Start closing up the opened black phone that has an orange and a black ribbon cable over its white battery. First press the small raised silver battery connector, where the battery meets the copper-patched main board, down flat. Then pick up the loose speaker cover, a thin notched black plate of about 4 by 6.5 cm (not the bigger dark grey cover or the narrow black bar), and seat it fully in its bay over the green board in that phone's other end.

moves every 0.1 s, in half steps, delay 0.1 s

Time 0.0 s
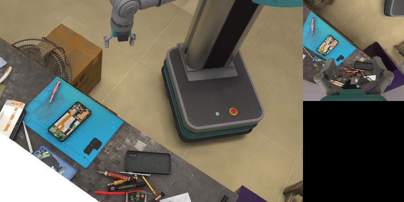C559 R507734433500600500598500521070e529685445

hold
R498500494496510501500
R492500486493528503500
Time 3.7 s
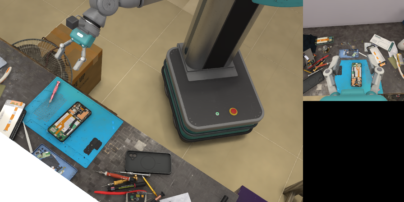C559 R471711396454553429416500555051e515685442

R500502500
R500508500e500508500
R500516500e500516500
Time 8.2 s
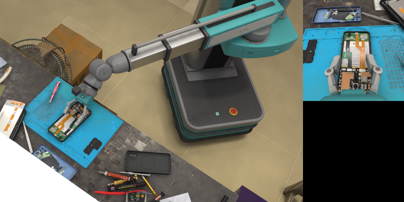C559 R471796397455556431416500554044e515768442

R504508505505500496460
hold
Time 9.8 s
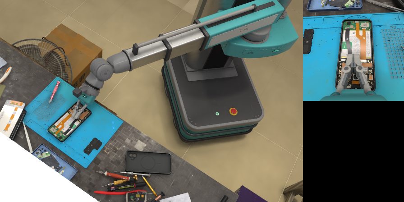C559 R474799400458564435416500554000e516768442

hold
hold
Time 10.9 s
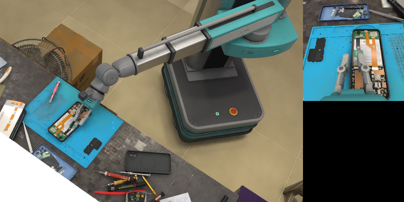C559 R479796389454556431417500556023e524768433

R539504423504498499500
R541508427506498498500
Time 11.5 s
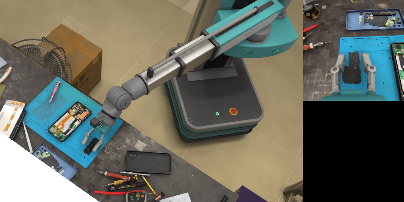C559 R489797370456559433416499554032e530768417

R500500500500500500500
hold
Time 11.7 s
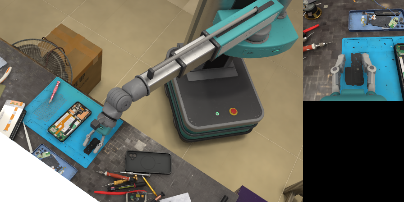C559 R490798369456560433416499554032e530768416

hold
R497504499501500497500
R493506498503500497500
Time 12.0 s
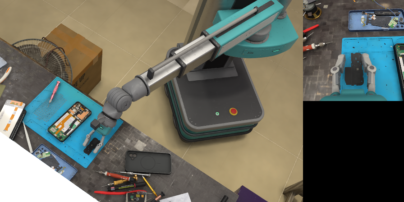C559 R490798369457560433416500554032e530768416

R491508499505500496500
R491508499505500496500
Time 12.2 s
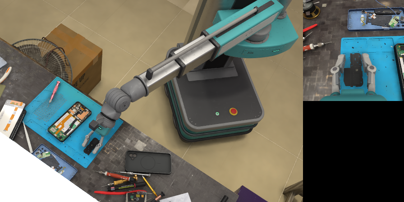C559 R489799369458562434416500554032e529768416

R493508498505500496500
R496510500507500495500
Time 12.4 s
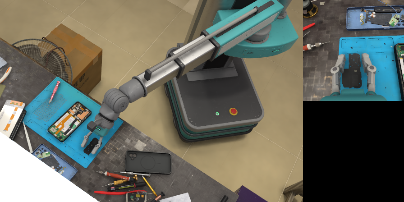C559 R488800368459564435416501554032e527768415

R500510500507500497500
R500508500506500498500
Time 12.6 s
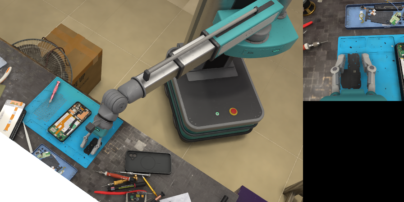C559 R488801368460566437416500554032e527768414

R500504500503500497500
R500504500
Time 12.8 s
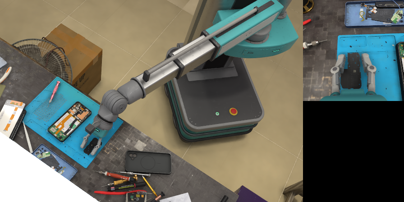C559 R488801368460567438416500554032e527768414

R500500500500500500500
R500502500
hold
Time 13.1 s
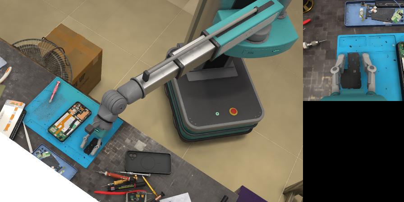C559 R488801368460567438416500554032e526768414

R500502500502500499500
hold
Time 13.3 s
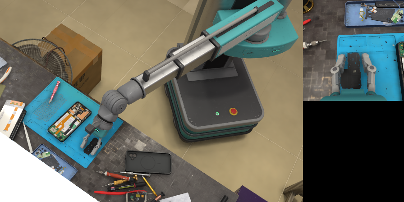C559 R488801368460567438416500554032e527769414

hold
R500502500502500499490
R500502500501500497490
R500502500501500497490
hold
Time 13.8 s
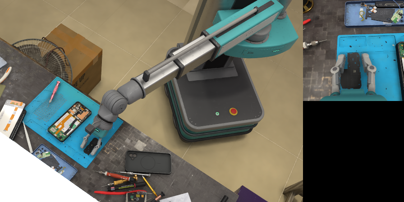C559 R488801368460568438416500554032e526768413

R500502500502500499500
hold
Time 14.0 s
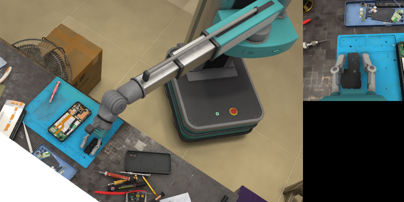C559 R488801368460568438416500554032e526768413

R501504497502500499490
R499504498502500499490
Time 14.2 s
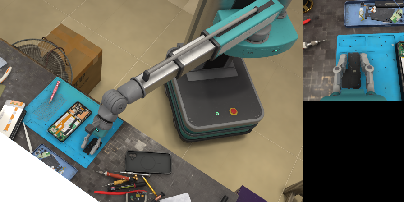C559 R488801369460568438416500554025e526768414

hold
hold
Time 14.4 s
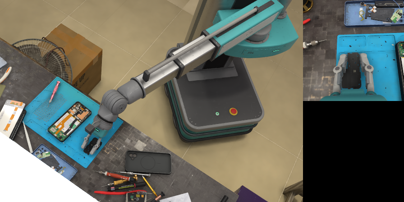C559 R488801369460568438416500554025e526768413

hold
hold
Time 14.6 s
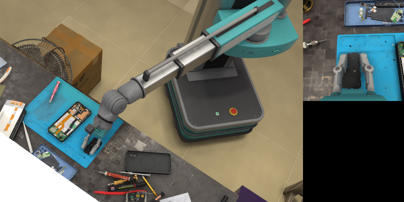C559 R488801369460568438416500554025e526768413

R499500498
R499490498e499486498
